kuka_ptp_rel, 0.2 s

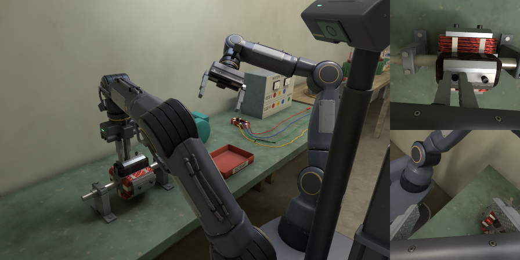R joints 10 18 44 72 24 98 75, 348 -29 330, -36 71 -60, 66 65 37, 110. L joints -7 25 5 67 -22 91 -170, 510 224 166, 0 0 -100, -4 -100 0, 10. Torso joints 317. Base. Camera -183 600 599, 65 -64 -41, -70 -71 1

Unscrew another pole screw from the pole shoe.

L: GRIP(0.0)
